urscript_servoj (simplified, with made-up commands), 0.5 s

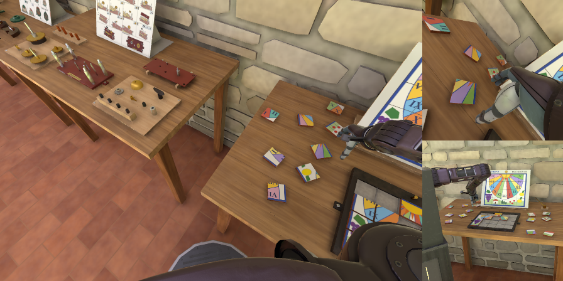R joints 68 97 -101 105 41 -36 71, 369 -501 908, -1 0 -100, 86 -51 -1, 75, tips 12 -4 104, 20 83 105, 5 83 105, -8 33 55, -18 33 50. Torso joints 721. Base. Camera 120 -17 1430, 55 -10 -83, -19 -98 0
servoj([1.1801, 1.6864, -1.7551, 1.8392, 0.7224, -0.6357, 1.2352])
rq_move(19)
set_thumb([0.012, -0.004, 0.104])
set_index([0.020, 0.083, 0.105])
set_middle([0.005, 0.083, 0.105])
set_ring([-0.008, 0.033, 0.055])
set_little([-0.018, 0.033, 0.050])
set_torso([0.721])
set_base([0.000, 0.000, 0.0000])

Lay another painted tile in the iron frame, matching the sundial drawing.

servoj([1.2833, 1.3272, -1.7424, 1.4360, 1.0067, -0.6096, 0.8883])
set_thumb([0.013, -0.004, 0.104])
set_base([0.000, 0.000, 0.0001])
